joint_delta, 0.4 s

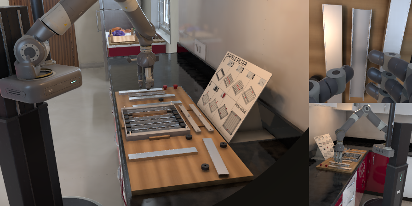R joints -42 45 37 100 -50 55 -50, 258 526 82, 0 0 -100, -65 76 0, 21, tips 0 -23 176, 30 21 178, 0 21 178, -30 20 178. Torso joints 814. Base. Camera 1110 -828 586, -48 80 -36, 86 50 -3

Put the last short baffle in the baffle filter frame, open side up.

R488525483503490467529501t500500500i500501500m500500500r500500500 B500500500
